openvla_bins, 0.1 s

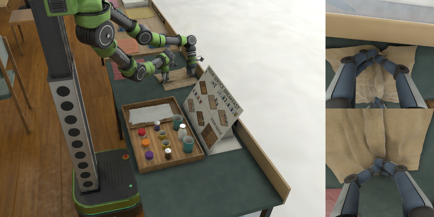R 13 -185 1997, 1 78 63, 27 60 -75, 0, tips 0 -5 141, 12 -4 145, -12 8 142. L 196 -226 2044, 1 77 64, 27 61 -74, 0, tips 0 -5 142, 12 -15 146, -12 -17 144. Base. Camera 1135, -1 -77 -63

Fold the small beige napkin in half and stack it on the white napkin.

128 126 126 128 128 128 0 128 128 128 128 128 128 128 128 128 129 126 126 128 128 128 0 128 128 128 128 129 128 128 128 128 128 128 128
